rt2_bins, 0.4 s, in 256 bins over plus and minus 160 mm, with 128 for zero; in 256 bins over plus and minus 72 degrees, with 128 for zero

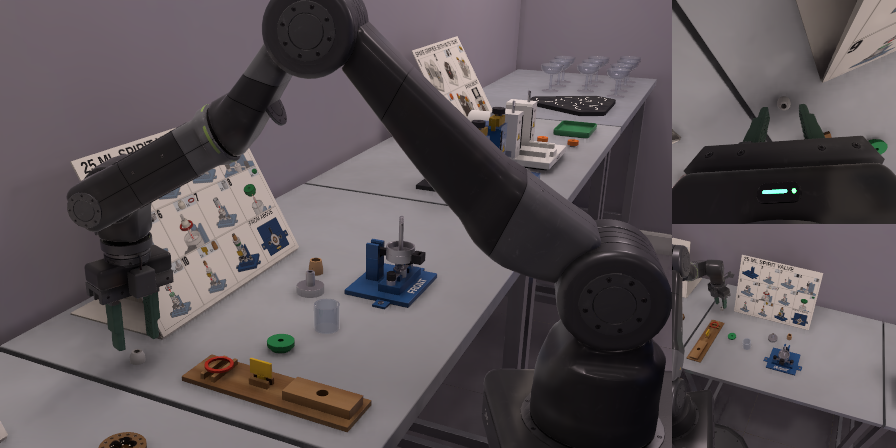R 662 -185 44, 0 -1 -100, -72 -70 0, 43. Base. Camera 350 811 578, 2 -94 -34, -100 -2 0

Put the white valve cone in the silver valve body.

0 127 127 128 128 128 128 156 128 128 128
